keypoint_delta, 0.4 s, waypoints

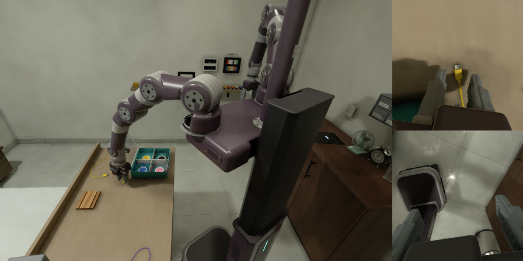R 344 458 1128, 0 100 0, 81 0 59, 94. L -362 784 745, -4 99 9, -94 -7 33, 30. Base. Camera 815, 2 53 85, 100 -4 0

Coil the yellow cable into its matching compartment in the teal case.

R500500500 L499516502499501499499501500 B500500500
